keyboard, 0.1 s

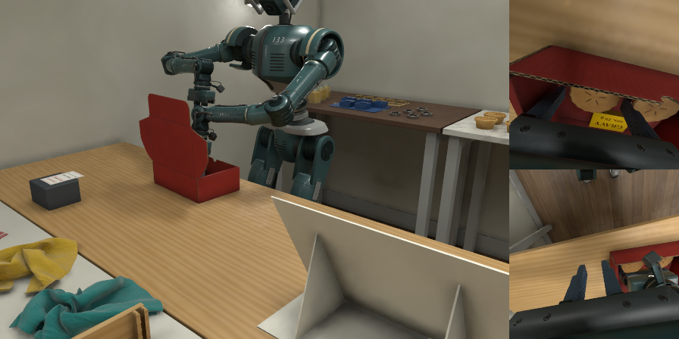R -221 405 1786, -12 98 -15, 74 -1 -68, 26. L -229 548 1594, -19 97 -18, 68 -1 -73, 96. Base. Camera 586, 0 32 95, 100 1 0

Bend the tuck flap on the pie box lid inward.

R> a10 r16 s8 k2 q5 z4 L> r21
